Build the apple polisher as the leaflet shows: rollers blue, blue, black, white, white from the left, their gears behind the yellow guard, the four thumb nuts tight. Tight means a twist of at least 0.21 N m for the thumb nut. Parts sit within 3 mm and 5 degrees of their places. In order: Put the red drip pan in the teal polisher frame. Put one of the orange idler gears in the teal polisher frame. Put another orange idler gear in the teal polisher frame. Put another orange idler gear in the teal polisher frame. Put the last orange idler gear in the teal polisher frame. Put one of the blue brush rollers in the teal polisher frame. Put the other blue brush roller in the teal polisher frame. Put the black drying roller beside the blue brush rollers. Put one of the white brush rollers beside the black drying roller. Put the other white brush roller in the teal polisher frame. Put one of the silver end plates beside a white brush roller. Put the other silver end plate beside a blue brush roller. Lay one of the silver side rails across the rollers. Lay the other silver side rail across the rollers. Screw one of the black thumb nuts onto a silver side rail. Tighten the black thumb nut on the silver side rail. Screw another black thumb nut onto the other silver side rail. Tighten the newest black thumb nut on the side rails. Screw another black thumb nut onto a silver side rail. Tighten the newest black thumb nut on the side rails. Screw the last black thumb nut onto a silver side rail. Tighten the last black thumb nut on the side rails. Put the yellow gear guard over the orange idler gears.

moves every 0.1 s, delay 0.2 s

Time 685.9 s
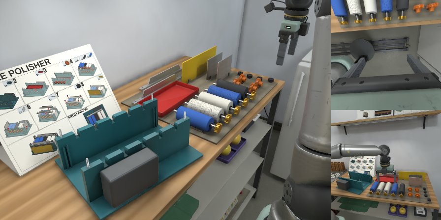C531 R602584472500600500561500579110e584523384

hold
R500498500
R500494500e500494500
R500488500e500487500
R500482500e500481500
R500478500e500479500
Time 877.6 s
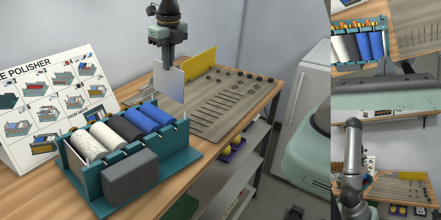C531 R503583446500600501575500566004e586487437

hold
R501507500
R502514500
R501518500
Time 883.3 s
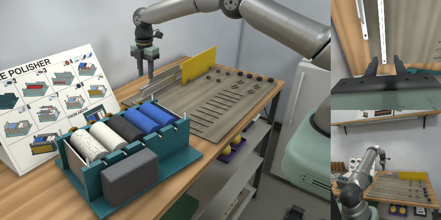C531 R481621515501600500580499440041e553539466

hold
hold
hold
R507504509
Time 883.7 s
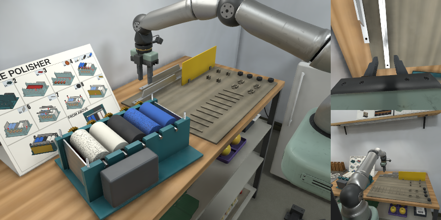C531 R480624516500600500579500439041e553542467

R515508519
R520511525
R521513525
R516518519
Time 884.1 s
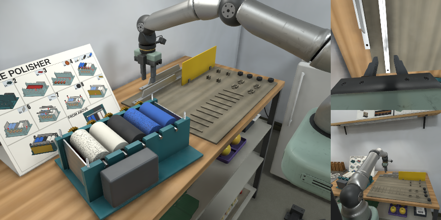C531 R486627523500600500579500439041e555543470

R510521512
R504522505
R501520502
R500512501
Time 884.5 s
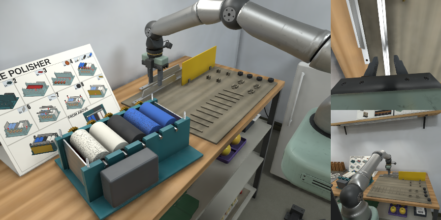C531 R491636528500600500579500439041e557548474

R500504500
R500500500
R500500500500501500460
hold
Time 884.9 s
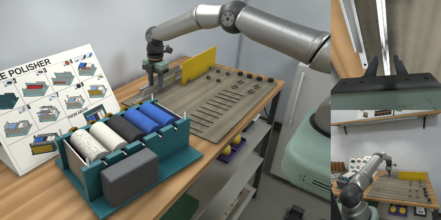C531 R491639529500600500579500439041e556550475

hold
hold
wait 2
R499486499
R499471497
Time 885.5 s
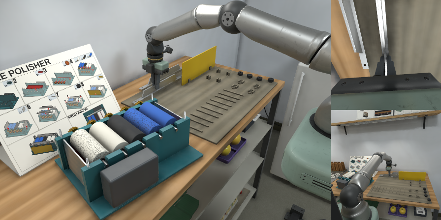C531 R491639529500600500579500438005e556550474

R497457492501501500500
R495451486
R491450477500502499500
R488455469500502499500
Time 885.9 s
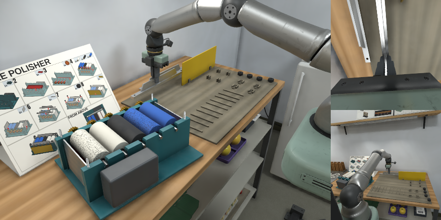C531 R490626526499600500578501438005e558538471

R486462462500502500500
R484467457500502500500e500473478
R483473454500503500500
R482478453500503500500
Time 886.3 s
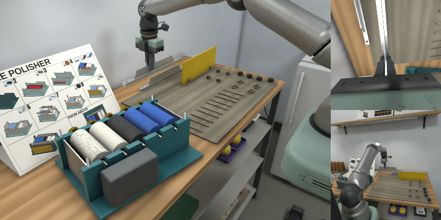C531 R484607512499600500576500435005e558525461

R481481451500503500500
R481483450500503500500
R481487449500503500500
R481489448500502500500
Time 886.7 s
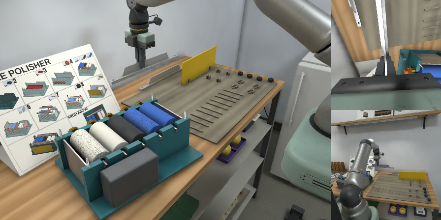C531 R476598490499600500573500432005e556518450

R481490449500502500500
R481490449500503500500
R481492448500503500500
R480494448500502500500
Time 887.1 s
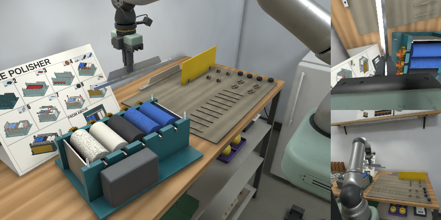C531 R468593468499600500570500429005e552516438

R480497449500502500500
R481500449500502500500
R482506451
R484514457500501500500
